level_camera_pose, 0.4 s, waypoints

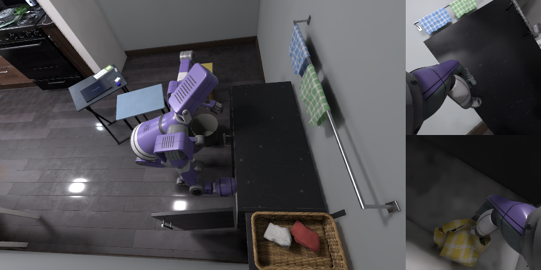R 295 1201 396, 84 53 12, 52 -85 7, 0, tips 14 35 125, 21 49 125, 3 50 127, -12 47 122. L -54 1172 916, 57 80 -20, -75 60 27, 36, tips 15 -21 124, 21 -72 125, 4 -72 125, -12 -73 122. Base. Camera 1750, -13 84 52, 99 15 0
R574800349584553512552415507000t500500500i500500500m500500500r500500500 L487793479557580480425560527036t500500500i500500500m500500500r500500500 B500500500

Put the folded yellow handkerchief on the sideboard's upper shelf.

R569804349581558512557419508000t503525490i498486494m502491495 L487793479557580480425560527037i500500501
